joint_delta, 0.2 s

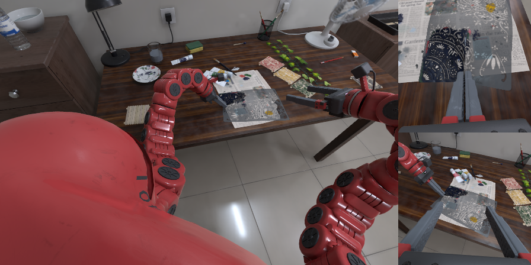R joints 18 18 -10 27 48 -40 155, 667 -7 230, 43 75 -50, 87 -50 0, 80. L joints 3 14 25 20 -104 33 -44, 684 250 19, 47 -44 -77, -69 -73 0, 2. Torso joints 505. Camera 145 40 611, 48 31 -82, 54 -84 0

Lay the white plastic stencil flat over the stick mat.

R500500500500500500500500 L500512507504512512528499
